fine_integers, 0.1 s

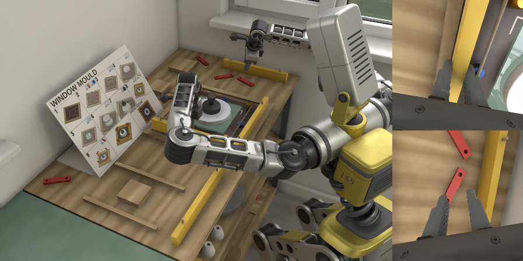R 634 -100 886, 38 -8 -92, 73 -59 35, 26. L 437 305 844, 0 0 -100, 50 -86 0, 17. Base. Camera -515 863 1773, 65 -40 -64, -54 -84 -2
63389,-10049,88551,25569,12762,4479,2638,43701,30549,84429,30327,8198,59,1723,0,0,0

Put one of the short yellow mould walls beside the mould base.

68113,-13153,88484,25575,9995,5575,2638,43705,30565,84478,30325,8199,29,22,-2,4,0
